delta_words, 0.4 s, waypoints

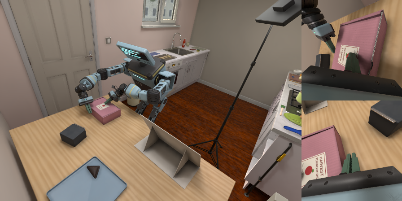R -424 783 973, 46 71 -53, -76 0 -66, 3. L -321 760 1088, -74 62 -26, 45 74 50, 0. Base. Camera 850, 5 54 84, 100 -10 0

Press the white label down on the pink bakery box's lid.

R open 3 L left 13 down 1 near 14 tipaway 0
